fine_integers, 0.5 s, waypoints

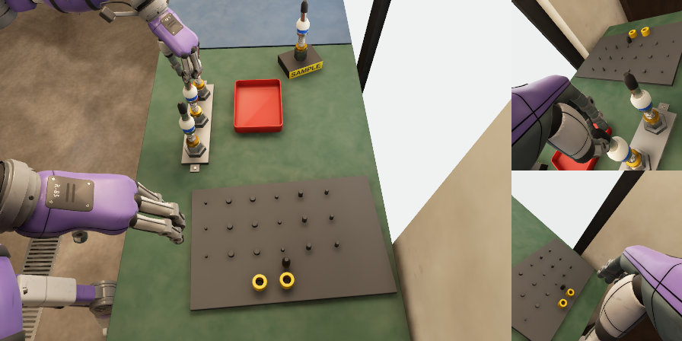R 417 -46 381, 0 0 -100, 100 0 0, 96, tips 15 -12 123, 21 106 124, 4 106 125, -13 107 122. L 488 405 189, 0 0 -100, -71 71 0, 10, tips 16 -34 124, 25 -59 126, 7 -59 125, -11 -43 56. Base. Camera 558 -250 806, 6 51 -86, 98 -18 -4
41723,-4619,38144,22206,22213,43,9600,1494,-1205,12306,2111,10564,12424,395,10632,12533,-1254,10668,12163,48784,40544,18874,-11983,29012,-43,989,1575,-3397,12433,2454,-5864,12581,660,-5908,12533,-1071,-4284,5585,0,0,0

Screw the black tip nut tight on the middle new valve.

41747,-4619,38132,22208,22216,41,9600,1492,-1200,12307,2113,10562,12425,393,10631,12533,-1256,10666,12164,48793,40524,18786,-18200,25584,-6,1565,1614,-3043,12476,2468,-6210,12601,669,-6137,12560,-1072,-4241,5607,4,-1,-1
